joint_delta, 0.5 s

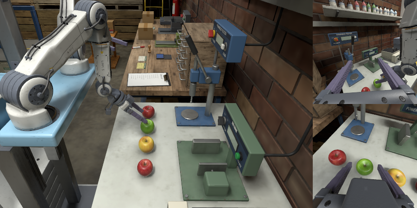R joints -60 55 130 41 -47 5, 590 116 984, 66 18 -73, 26 -97 0, 80. L joints 93 28 145 54 90 5, 470 309 1267, 83 -55 -7, -56 -83 -1, 80. Torso joints 895. Camera 653 -716 1597, 0 84 -55, 100 0 1

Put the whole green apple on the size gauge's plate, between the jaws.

R527601419465484513500
